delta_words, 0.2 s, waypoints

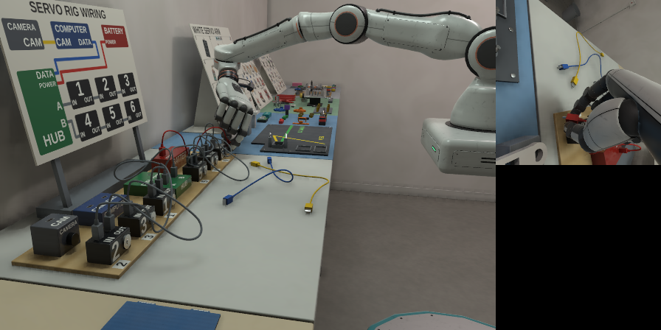R -65 297 1273, -34 91 -22, 54 -1 -84, 0, tips 32 59 174, 31 90 178, 8 53 98, -14 52 85, -30 52 79. Base. Camera 344, 0 28 96, 100 -1 0

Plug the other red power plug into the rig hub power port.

R right 6 up 29 away 5 cw 4t500513495i499486496r500499501l501500500
